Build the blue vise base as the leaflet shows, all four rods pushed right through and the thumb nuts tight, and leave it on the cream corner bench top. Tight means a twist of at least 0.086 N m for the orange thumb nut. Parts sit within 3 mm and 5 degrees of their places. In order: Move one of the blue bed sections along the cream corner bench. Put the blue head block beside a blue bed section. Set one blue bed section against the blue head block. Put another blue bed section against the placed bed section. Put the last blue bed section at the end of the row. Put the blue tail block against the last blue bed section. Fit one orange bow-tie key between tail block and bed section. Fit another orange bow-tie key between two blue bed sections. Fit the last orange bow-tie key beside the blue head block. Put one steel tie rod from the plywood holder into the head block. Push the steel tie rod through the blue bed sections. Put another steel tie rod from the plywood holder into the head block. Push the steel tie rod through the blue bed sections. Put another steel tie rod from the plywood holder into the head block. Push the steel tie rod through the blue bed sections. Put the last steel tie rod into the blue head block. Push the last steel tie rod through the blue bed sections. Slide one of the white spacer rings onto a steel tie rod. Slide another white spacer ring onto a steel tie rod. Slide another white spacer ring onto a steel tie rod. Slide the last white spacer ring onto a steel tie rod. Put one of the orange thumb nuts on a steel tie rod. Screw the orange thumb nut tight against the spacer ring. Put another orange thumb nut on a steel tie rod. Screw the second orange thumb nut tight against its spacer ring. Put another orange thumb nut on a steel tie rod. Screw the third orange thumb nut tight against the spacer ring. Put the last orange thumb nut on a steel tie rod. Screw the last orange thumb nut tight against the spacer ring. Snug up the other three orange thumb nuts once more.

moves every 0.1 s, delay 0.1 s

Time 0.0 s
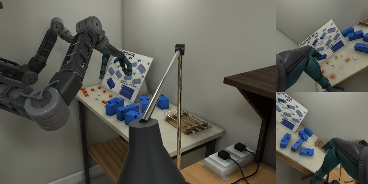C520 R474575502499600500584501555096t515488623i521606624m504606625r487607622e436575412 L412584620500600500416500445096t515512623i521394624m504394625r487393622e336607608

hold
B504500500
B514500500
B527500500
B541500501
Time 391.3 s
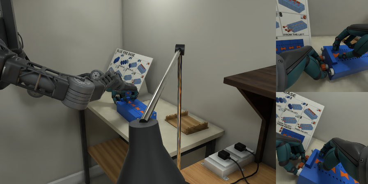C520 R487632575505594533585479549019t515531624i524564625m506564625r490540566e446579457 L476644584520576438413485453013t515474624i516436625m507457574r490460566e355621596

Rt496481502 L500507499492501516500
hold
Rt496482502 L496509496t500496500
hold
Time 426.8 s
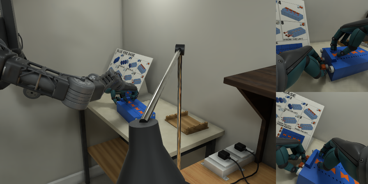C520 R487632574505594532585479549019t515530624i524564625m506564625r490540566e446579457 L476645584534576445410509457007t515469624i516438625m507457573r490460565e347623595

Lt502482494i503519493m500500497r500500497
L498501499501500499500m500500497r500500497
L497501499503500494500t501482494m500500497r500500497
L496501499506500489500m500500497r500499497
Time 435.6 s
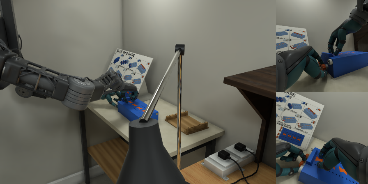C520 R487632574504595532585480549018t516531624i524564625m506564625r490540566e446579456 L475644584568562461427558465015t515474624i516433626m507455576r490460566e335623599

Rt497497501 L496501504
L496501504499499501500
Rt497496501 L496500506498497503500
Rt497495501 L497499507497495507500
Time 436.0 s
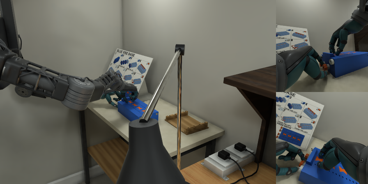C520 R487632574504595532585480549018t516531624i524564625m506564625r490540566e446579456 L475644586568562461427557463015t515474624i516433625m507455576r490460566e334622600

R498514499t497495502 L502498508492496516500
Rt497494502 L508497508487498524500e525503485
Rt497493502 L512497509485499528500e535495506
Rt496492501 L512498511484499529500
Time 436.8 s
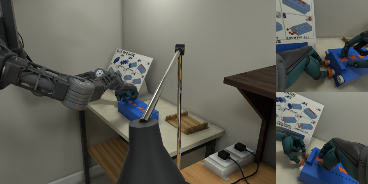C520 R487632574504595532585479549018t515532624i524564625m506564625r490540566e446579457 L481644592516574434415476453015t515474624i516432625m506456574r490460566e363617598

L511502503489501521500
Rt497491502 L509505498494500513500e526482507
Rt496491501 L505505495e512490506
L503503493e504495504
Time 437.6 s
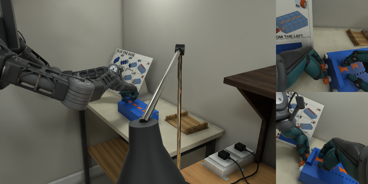C520 R487632574505594532585479549019t515531624i524564625m506564625r490540566e446579457 L486645589500568427422454457015t515474624i516432625m506457574r490460566e376609601

L498501500
Rt496488502
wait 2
Rt496487502
hold
Rt496487502 L498501501
hold
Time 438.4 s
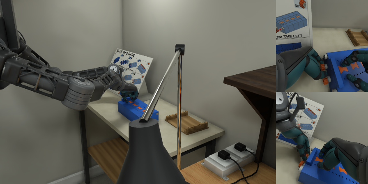C520 R487632574505594533585479549019t515531624i524564625m506564625r490540566e446579456 L486645589500568427422454457015t515474624i516432625m506457574r490460566e376609600

hold
Rt496486502
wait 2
L498500501500499501500
L498500502500498501500t500495500i499504500
Rt496486502
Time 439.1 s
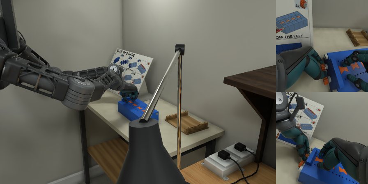C520 R487632574505594533585479549019t515530624i524564625m506564625r490540566e446579456 L486645590501568427423453456015t515474624i516432625m506457574r490460566e376608601

L498501501t500495500i499505500
Lt500496500i499505500
Rt496486501 Lt500501500i499506500
Rt498492501 L498502499t500501500i500507500
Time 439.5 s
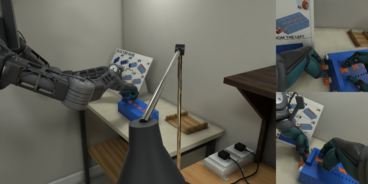C520 R487632574505594533585479548020t515530625i524564625m506564625r490540566e446579456 L486644590501568427424453455009t515470625i516435626m507457574r490460566e376608601

R496516498t499494501 L498502498500500500500i500509499
Rt500496501 Li501510499
R497515499500500500500t500496501 Li501511499
R497515498t500498501 Li501511498
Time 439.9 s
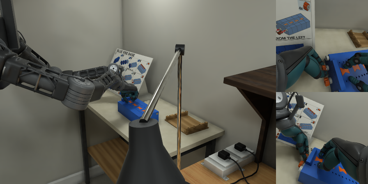C520 R487632574504595532585479549019t515530624i524564625m506564625r490540566e446579457 L486644591502568427424454455011t515473625i516438627m507456574r490460566e376608601

R497515498 Lt500489497i501515495m500499499r500500499
Li501514495m500499500
Rt500498501 Lt501494499i501506497
Lt501500500i500497498m500501501r500500501
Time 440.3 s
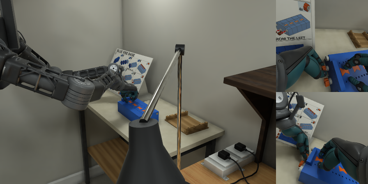C520 R487632574504595532585480549019t515531623i524564625m506564625r490540566e446579456 L487644591502568427423454455010t515472625i515439627m507456573r490460565e376608601

Lt500502500i499493498
L497503497t500503500i499494499
hold
hold
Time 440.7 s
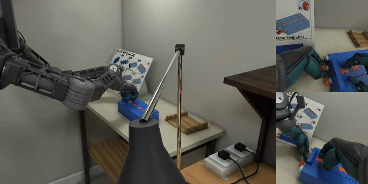C520 R487632574504595532585480549018t515532623i524564625m506564625r490540566e446579456 L486644590502568427423454455013t515473625i516437625m507454577r490460566e376608601

hold
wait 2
Rt500497501
hold
Lm499502498
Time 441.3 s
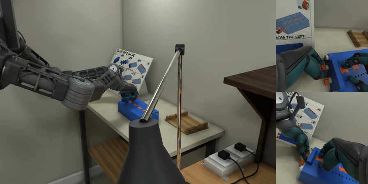C520 R487632574504595532585480549018t515532623i524564625m506564625r490540566e446579456 L486645590502568427424454455014t515474624i516436625m507455576r490460566e376608601

hold
hold
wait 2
L500500500
hold
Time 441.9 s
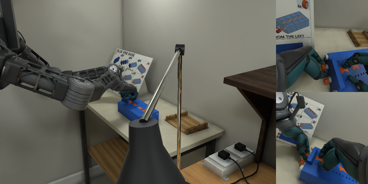C520 R486633574504595532585480549017t515533623i524564625m506564625r490540566e446580456 L486645590501568427424453455015t515474624i516434625m506456575r490460566e376609601

Rt499495502
hold
Rt499494503
hold
Rt499493502
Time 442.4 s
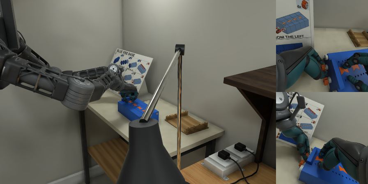C520 R487632574504595532585479549017t515532624i524564625m506564625r490540566e446580456 L486645590501568427424453455015t515474624i516433626m506456575r490460566e376608601

Rt499493502
Rt499492502
hold
Rt499492502
Rt499492502
Rt499491502 L498501500500499500500t500496500i499504500
Lt500494500i499505500
Rt499491501 Li500506500
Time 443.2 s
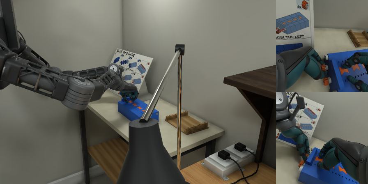C520 R487632574504595532585479548019t515531625i524564625m506564625r490540566e446579456 L486645590502568427424454455014t515474624i516433626m506457574r490460566e376609601

Lt500495500i500507500
Lt500495500i500507500
Lt500500499i500509499
Rt498491502 L498502500500500500500t500496499i500508498
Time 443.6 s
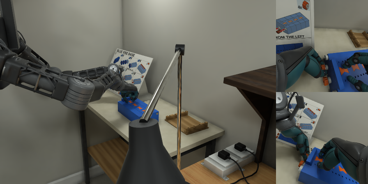C520 R487632574504594533585479549019t516531624i524564625m506564625r490540566e446579456 L486644590502568427424454455007t515469625i516436627m506457574r490460566e376609601

Lt500489497i501512496m500500498r500500499
Lt500487497i501512496m500500497r500500497
Rt497490502 L498502498500500500500t500487497i501512496
Lt501485496i501513496m500500497r500500497
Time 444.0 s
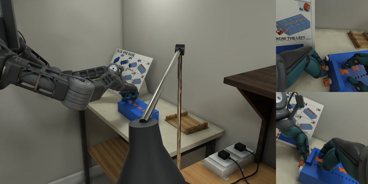C520 R487632574504594533585479549020t516530624i524564625m506564625r490540566e446579456 L487644591503568427424454454008t515471625i517441626m507456573r490460564e376609601

Lt500493499i500505499m500501501r500500503
L497502499500500500500t500491499i500506500
Lr500500503
Lt500490499i501509499
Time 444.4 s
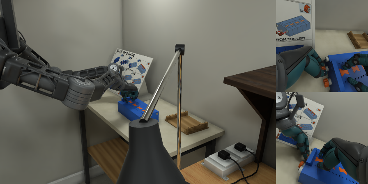C520 R487632574504594533585479549020t515530624i524564625m506564625r490540566e446579457 L487643591504568427423455454007t515471626i516441627m507457573r490460566e376609601

Rt497490502 Lt500489499
Rt499497501 L498501499500500500500t500488498
Rt500499500 Lt500487498
Lt500486497i501513497r500500499
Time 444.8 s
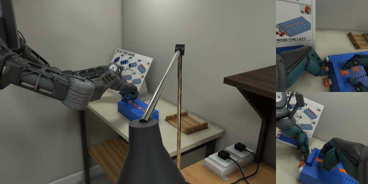C520 R487632574504594532585479549019t515531624i524564625m506564625r490540566e446579457 L487643591504568427423455454006t515470627i516441627m507457574r490460566e376609601

Lt501482495i502517495m500500498r500500497
Lt501480494i502519494m500500497
Lr500500497
Rt498496502 Lm500500497r500500497
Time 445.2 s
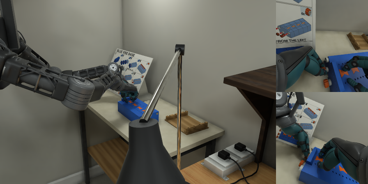C520 R487632574504595532585480549018t516532623i524564625m506564625r490540566e446580456 L488642592505568427423456454003t514468626i516444627m507457572r490460563e376608601

Rt498496502 Lm500500497r500500497
Rt498495502 Lm500500497
Rt498495502 Lt501487496i502508497m500500498
Rt497494502 Lt501497498i500496500m499500502r500500503
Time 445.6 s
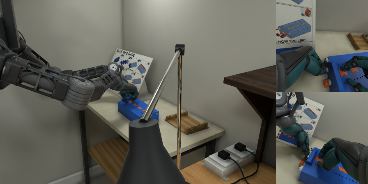C520 R487632574504594533585480549018t516531624i524564625m506564625r490540566e446579456 L488642592505568427423456454000t515467626i516448626m507457570r490460560e376608601

Lt500506499i498484501m499500504r500500505
Lt499508499i498484500m500500504r500500505
Rt497494501 Lm500501501
Rt497493501
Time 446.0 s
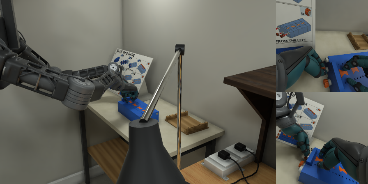C520 R487632574504594533585480549018t516532624i524564625m506564625r490540566e446579456 L487643591504568427423455454011t515472625i516438625m507455575r490460565e376609601

Rt497491501
hold
Rt496490502
hold
Rt496490502
Rt496489502
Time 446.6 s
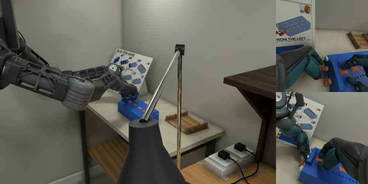C520 R487632574504594533585479549018t515531624i524564625m506564625r490540566e446580456 L487643591504568427423455454015t515474625i515432626m506456574r490460566e376609601

R497515498t495489502
hold
Rt495488502
hold
Rt496487502 L498501500500500501500
L498502499
hold
Rt496486502
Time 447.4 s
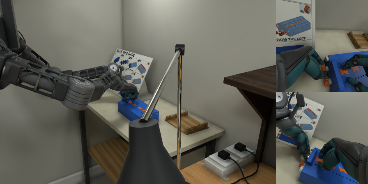C520 R487632574504594533585479548019t515531624i524564625m506564625r490540566e446580457 L487643591503568427424455454015t515474625i515432626m506456574r490460566e376608601

hold
hold
Rt496485502
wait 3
Rt496485502
Rt496484502 L497502499500501501500
L495507496499501502500
L494511493
L495509494
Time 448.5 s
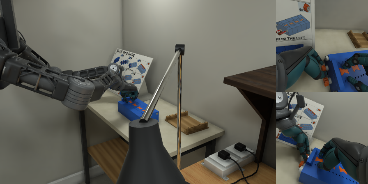C520 R487632574504594533585479548020t515530624i524564625m506564625r490540566e446580457 L486645590502568426424453455015t515474625i515432626m506456574r490460566e376609600

Lt500494500i500506500
L497502499i500505500
Lt500494500i500506500
Lt500495500i501506500
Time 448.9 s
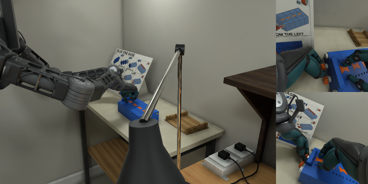C520 R487632574504594533585479549020t515530624i524564625m506564625r490540566e446580457 L486646589502568426424453455009t515470625i515436626m506456574r490460566e375609600

L498501500501500498500t500495500i500501500
L497501499504500493500t500495499i500507498
L496500498507500489500t501489496i501513495m500500497r500500497
L496500498508500487500t502480493i503521493
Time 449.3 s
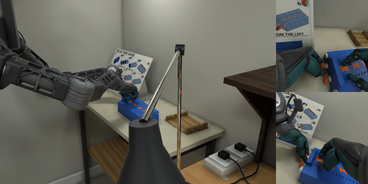C520 R487632574504594533585479549020t515530624i524564625m506564625r490540566e446580457 L485646589506570429421460453005t515467625i516439626m507456574r490460566e371612600

L497499498508500487500r500500497
L497498498508500486500t502482494i503520493m499500497r500500497
Rt497484503 L497498497508500486500t500499500i500505499m499501500r500500499
Rt499495501 L498497497508500486500t499496500i500509499m499501503r500500504
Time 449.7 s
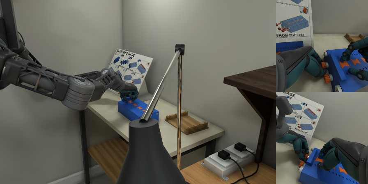C520 R487632574504594533585479549020t515530624i524564625m506564625r490540566e446579457 L485647589520576438416482450004t516465624i517438627m507455572r490460561e363617599

Rt500498500 L498497497507500488500
Rt500499500 L498497498504500492500t499495500i500513498
R499515498t500497501 L499499498t500494499i501515497
Lt500494500
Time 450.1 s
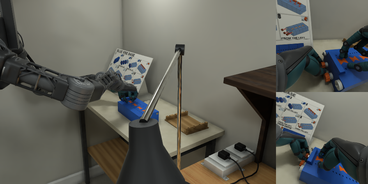C520 R486632574504595532585480549016t515533623i524564625m506564625r490540566e446580456 L485646589531577444414497449004t515464625i516433628m507458573r490460566e358619598

Rt499495502 Lt501494498
L499500498t502486496i503524494m500499499r500500499
Rt499495502 Lt502484495i503526493m500499498r500500498
Rt498494502 Lt502492497i502516496m500499499r500500499
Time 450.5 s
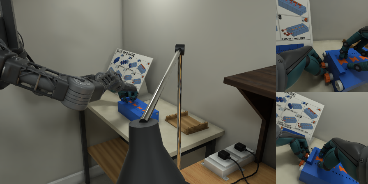C520 R487632574504595532585480549017t516533623i524564625m506564625r490540566e446580456 L485646589532577445414498448004t514465625i516436628m506457573r490460566e358619598

Rt498494502 Lt502502498i500502498m500499501r500500501
Rt497494502 Lt502508499i500494499m499500503
Rt497493502 Li499496497
hold
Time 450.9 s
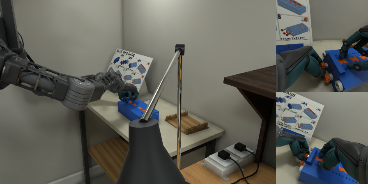C520 R487632574504594533585479549018t516532624i524564625m506564625r490540566e446580456 L485646589532577445414498449006t514466624i516436627m507455575r490460565e358619597

Rt497493501 Li499496499
Rt497493501
hold
Lm500503496
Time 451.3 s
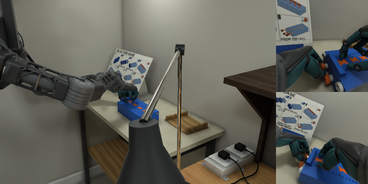C520 R487632574504594533585480549020t516530624i524564625m506564625r490540566e446579457 L485646589532577444414498449009t513469624i516437625m506453578r490460566e358619598

Rt497493501
Rt496493501
hold
Rt496493502
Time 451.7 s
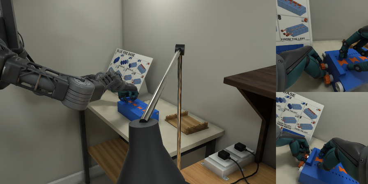C520 R487632574504594533585480549020t516530624i524564625m506564625r490540566e446580457 L485646589532577444414498449009t513469624i516437625m506453577r490460566e358619598

hold
hold
hold
Rt496492501
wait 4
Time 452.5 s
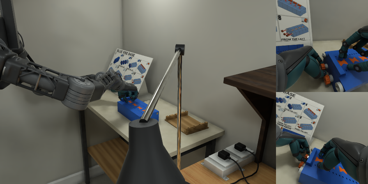C520 R487632574504594533585479549020t515530624i524564625m506564625r490540566e446579457 L485646589532577444414498449010t514470624i516437625m506454577r490460566e358619598

hold
hold
hold
Rt496492502
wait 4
Rt497491501
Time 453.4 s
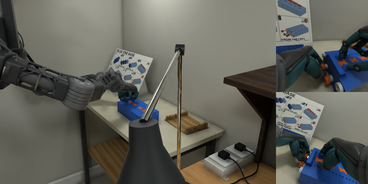C520 R487632574504594533585479549020t515529624i524564625m506564625r490540566e446579457 L485645589532577444414498449010t514470624i516436625m507454577r490460566e358619598

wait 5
R497515497
hold
hold
Rt499496501
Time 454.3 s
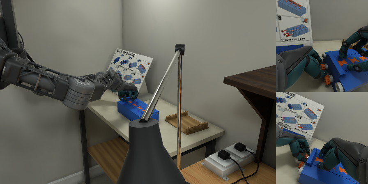C520 R487632574504594533585479549020t514529624i524564625m506564625r490540566e446579457 L485645589532577444414498449011t515471624i516436625m507454576r490460566e358619598

Rt500499500
Rt501500500
Lt500502500i498498500
L497503501
Rt499497501 L496502503
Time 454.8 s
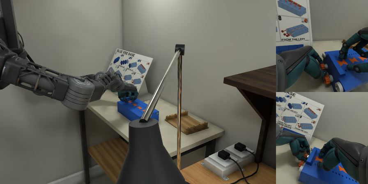C520 R487632574504595532585480549018t516531623i524564625m506564625r490540566e446580456 L485645589532577444414498449010t515470624i516436625m507455576r490460566e358619598

R498514499 L493501508
Rt497496502 L491499512
Rt496496502 L489496515
R499514498t495494502 L489493516
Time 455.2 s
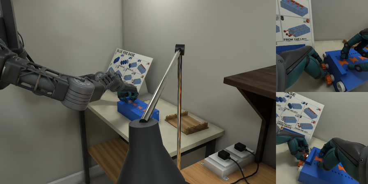C520 R487633574504595532585480549017t518532623i524564625m506564625r490540566e446580457 L484645591532577444414498449012t517472624i516436625m507455576r490460566e357619599

L492495510
Rt495493501
Li500499500
Rt494492501
